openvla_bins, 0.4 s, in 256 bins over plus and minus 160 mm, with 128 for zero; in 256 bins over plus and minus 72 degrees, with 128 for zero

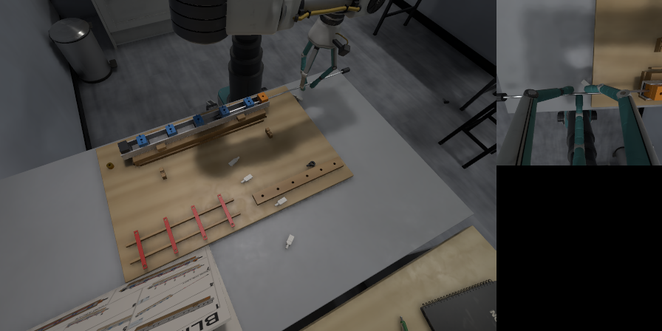R 186 -261 789, -10 52 85, -99 -11 -5, 15, tips 0 -19 200, 17 9 200, -3 2 198. Base. Camera 607, 3 -49 -87

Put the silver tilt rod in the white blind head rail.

90 144 118 128 128 128 21 128 128 128 128 128 128 128 128 128 128 128 128
